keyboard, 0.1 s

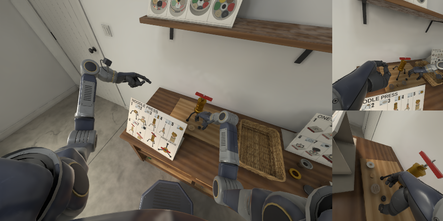R 233 653 397, -6 100 -3, -36 0 93, 58, tips 15 10 125, 24 83 125, 6 83 126, -10 40 66, -21 39 59. L -129 394 453, 64 69 -34, -47 0 -88, 0, tips 33 -78 95, 28 -110 122, 5 -40 64, -10 -37 59, -22 -37 55. Base. Head 7 52. Camera 802, 0 78 62, 100 0 0

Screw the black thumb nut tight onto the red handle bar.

R> d8 f18 w8 q4 x1
